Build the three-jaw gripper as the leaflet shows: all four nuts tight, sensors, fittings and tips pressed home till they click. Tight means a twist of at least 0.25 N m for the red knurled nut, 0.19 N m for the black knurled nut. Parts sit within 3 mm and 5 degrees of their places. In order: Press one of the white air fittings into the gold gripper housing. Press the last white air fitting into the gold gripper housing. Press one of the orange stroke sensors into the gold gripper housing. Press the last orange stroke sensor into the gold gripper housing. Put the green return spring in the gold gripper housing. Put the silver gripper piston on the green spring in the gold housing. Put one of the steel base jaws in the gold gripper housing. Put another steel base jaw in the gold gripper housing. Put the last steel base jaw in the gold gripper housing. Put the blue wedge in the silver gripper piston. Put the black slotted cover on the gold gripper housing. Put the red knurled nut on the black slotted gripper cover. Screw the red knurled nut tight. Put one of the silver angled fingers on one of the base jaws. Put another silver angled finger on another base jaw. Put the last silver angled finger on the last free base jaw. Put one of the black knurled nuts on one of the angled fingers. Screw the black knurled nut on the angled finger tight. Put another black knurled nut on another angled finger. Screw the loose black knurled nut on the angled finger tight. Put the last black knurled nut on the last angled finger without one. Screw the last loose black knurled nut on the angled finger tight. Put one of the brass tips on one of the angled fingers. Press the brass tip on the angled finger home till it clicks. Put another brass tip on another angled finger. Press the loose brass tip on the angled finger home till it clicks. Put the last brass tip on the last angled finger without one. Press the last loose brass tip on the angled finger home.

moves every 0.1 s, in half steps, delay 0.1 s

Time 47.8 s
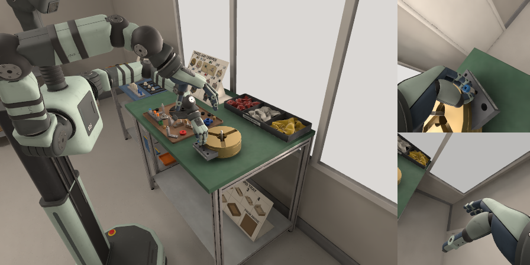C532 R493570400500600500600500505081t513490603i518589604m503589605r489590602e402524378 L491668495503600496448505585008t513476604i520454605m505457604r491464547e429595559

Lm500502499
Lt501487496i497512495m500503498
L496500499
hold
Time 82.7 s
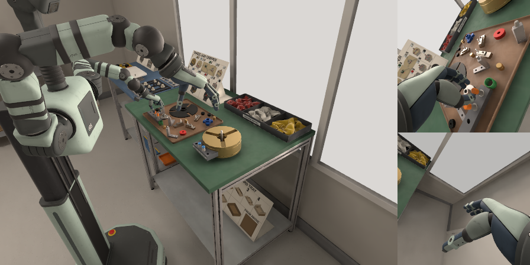C532 R493570401500600500600500505081t513490603i518589604m503589605r489590602e402525378 L427665581500600500403500477022t513478604i520444605m506444605r492466556e340585576

hold
L499498497
hold
L499498496
L499498496
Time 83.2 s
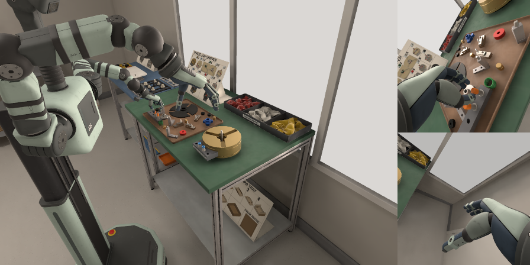C532 R493570401500600500600500505081t513490603i518589604m503589605r489590602e402525378 L427665581500600500403500477022t513478604i520444605m506444605r492466556e340585576

hold
hold
L500506500500498500500t500502500i500498500m499498500
L500514500
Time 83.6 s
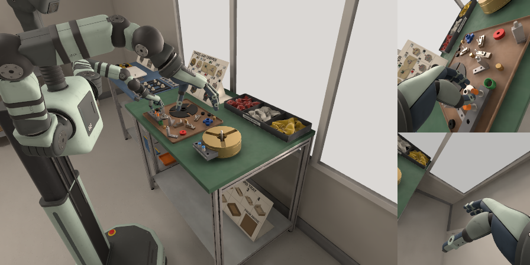C532 R493570401500600500600500505081t513490603i518589604m503589605r489590602e402525378 L427665581500600500403500477022t513478604i520444605m506444605r492466556e340585576

L501520498
L501524498502500501500
L501522498
L499516497
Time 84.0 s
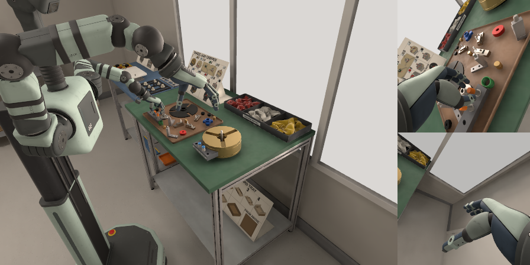C532 R493570401500600500600500505081t513490603i518589604m503589605r489590602e402525378 L427670581499600500403499477025t512480604i520442605m505442605r492466556e342586577

L499508497
hold
hold
Lt500499500i500501500m500501500
Lt500495500i500505500m500504500
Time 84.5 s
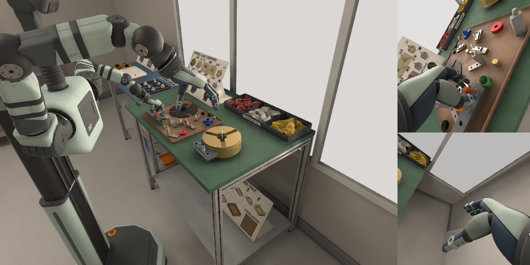C532 R493570401500600500600500505081t513490603i518589604m503589605r489590602e402525378 L427672581499600500403499477026t512480604i520442605m505442605r492466556e343587577

hold
Li500505500m500504500
Lt500497500i500505500m500504500
Lt500497500i500505500m500504500
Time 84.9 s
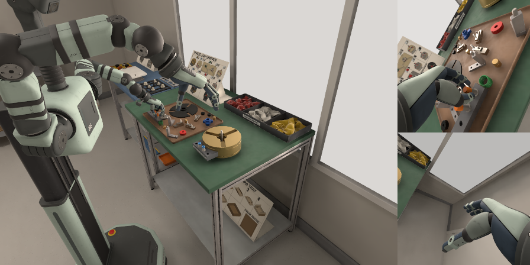C532 R493570401500600500600500505081t513490603i518589604m503589605r489590602e402525378 L427672581499600500403499477015t513475604i520448605m505446605r492466556e343587577

Lt500497500i500505500m500504500
Lt500496500i500505500m500504500
Lt500496500i500505500m501504500
Lt500501500i499503500m501504500
